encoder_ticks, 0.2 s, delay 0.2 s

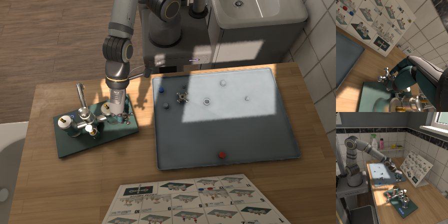R joints 56 5 33 121 1 18 -6, 465 -154 980, 0 0 -100, 95 -33 0, 9, tips 14 25 104, 13 55 105, 5 38 53. Torso joints 538. Base. Camera 747 -16 1600, -42 0 -91, 7 100 -3
2688,2106,2429,3421,2059,2253,1985,9,14,25,104,13,55,105,5,38,53,538,0,0,2048

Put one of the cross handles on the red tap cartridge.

2776,2035,2373,3438,2181,2307,1867,0,15,40,99,16,40,100,5,38,53,538,0,0,2048
